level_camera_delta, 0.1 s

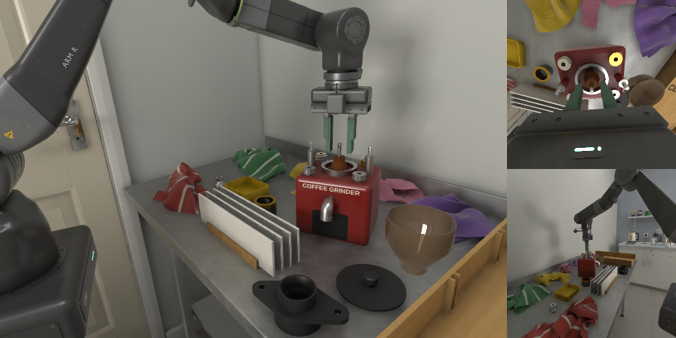R 169 201 644, 0 100 0, 87 0 -48, 33. Base. Camera 396, -2 35 94, 100 7 0

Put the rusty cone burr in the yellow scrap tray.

R500505500 B500500500
